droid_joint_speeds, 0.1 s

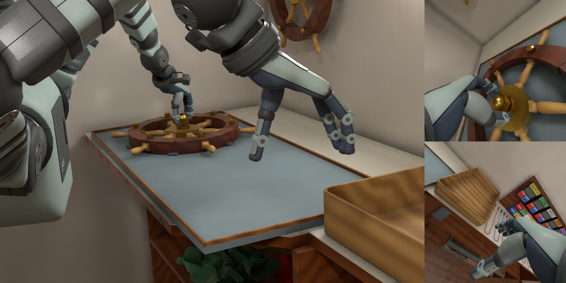R joints 170 65 45 96 83 -19 -68, 441 -411 241, 0 1 -100, 100 7 0, 81, tips 13 -10 103, 18 89 104, 3 90 105, -11 90 102. L joints 148 2 -53 122 -14 1 20, 378 515 68, -1 -1 -100, -54 -84 1, 41, tips 12 -13 104, 20 -66 105, 5 -67 105, -8 -34 55. Torso joints 628. Base. Camera 267 -1052 438, 11 96 -27, 99 -14 -7

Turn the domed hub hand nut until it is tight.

[0.01, 0.01, 0.00, 0.01, 0.01, 0.00, 0.00, 0.00, 0.000, 0.000, 0.000, 0.000, 0.000, 0.000, 0.000, 0.000, 0.000, 0.000, 0.000, 0.000, -0.34, -0.33, 0.36, -0.40, 0.83, -1.21, 2.13, 0.49, 0.000, 0.000, 0.000, 0.000, 0.000, 0.000, 0.000, 0.000, 0.000, 0.000, 0.000, 0.000, 0.000, 0.000, 0.000, 0.00]
